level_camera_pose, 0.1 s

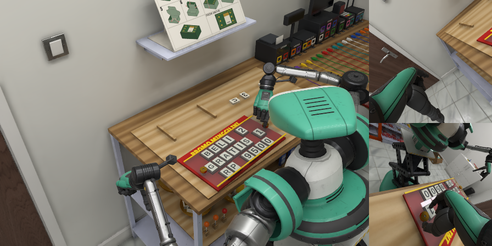R 303 990 1254, -1 100 0, -28 0 -96, 24, tips 15 20 125, 15 74 125, 7 43 74, -10 40 66, -21 39 60. L -193 916 793, 0 100 -1, 63 0 -77, 72, tips 15 12 123, 15 -106 124, 6 -44 74, -10 -40 66, -21 -39 60. Base. Camera 1898, -3 62 79, 100 5 0
R576748564499600500472500404024t500500500i500500500m500500500r500500500l500500500 L452729448500600499563500423072t500500500i500500500m500500500r500500500l500500500 B500500500

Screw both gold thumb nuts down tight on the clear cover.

R576750564499600500474500404019t500501500i500498500m499500500r501500500l500500499
